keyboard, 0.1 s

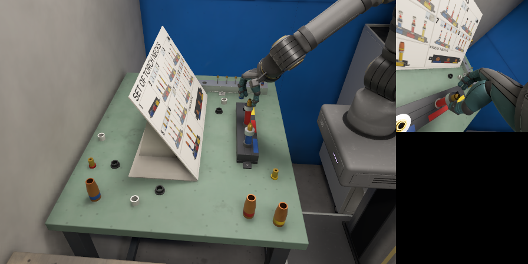R 147 489 735, 1 100 3, -43 -2 90, 39, tips 13 14 104, 20 65 105, 6 66 105. Base. Camera 627, 0 64 77, 100 0 0

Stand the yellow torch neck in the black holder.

> a13 r15 w16 i1 q3 j1
